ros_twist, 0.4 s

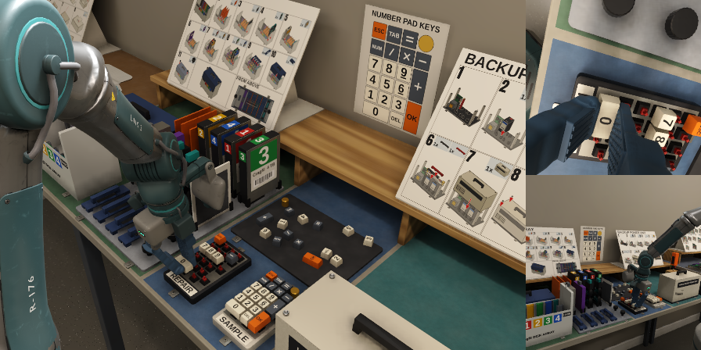R 388 275 42, 16 2 -99, 98 10 16, 14. Base. Camera 72 -344 699, 52 64 -57, 78 -63 0

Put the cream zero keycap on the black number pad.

twist: {linear: {x: 0.000, y: 0.000, z: 0.000}, angular: {x: 0.00, y: 0.00, z: 0.00}}
gripper: {position: 0.029}
cmd_vel: {linear: {x: 0.000, y: 0.000}, angular: {z: 0.000}}
